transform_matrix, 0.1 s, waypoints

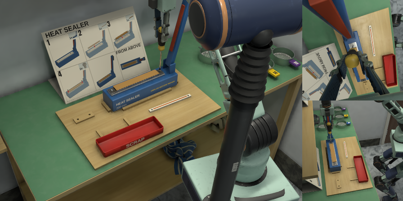R 625 48 1021, 0 -1 -100, -97 -24 1, 31. Camera -561 508 1806, 70 -25 -66, -32 -95 2
matrix: 0.239 -0.971 -0.005 0.625 -0.971 -0.239 -0.014 0.048 0.012 0.008 -1.000 1.021; gripper: 0.031

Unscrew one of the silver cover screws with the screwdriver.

matrix: 0.844 -0.536 -0.007 0.627 -0.536 -0.844 -0.010 0.051 0.000 0.012 -1.000 1.017; gripper: 0.000
